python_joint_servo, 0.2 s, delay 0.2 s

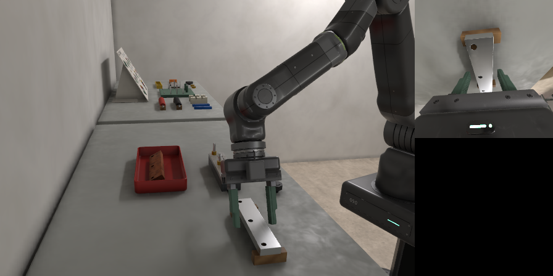R joints -2 43 74 29 58 -85, 632 50 34, 13 41 -90, -95 30 0, 62. Torso joints 346. Base. Camera 987 510 391, -45 -84 -31, -88 47 2
arm.servo_j([-0.029, 0.754, 1.291, 0.502, 1.004, -1.489])
arm.gripper.move(0.062)
torso.move(0.346)
base.move(0.000, 0.000, 0.000)

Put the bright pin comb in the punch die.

arm.servo_j([-0.033, 0.761, 1.294, 0.505, 0.995, -1.490])
arm.gripper.move(0.022)
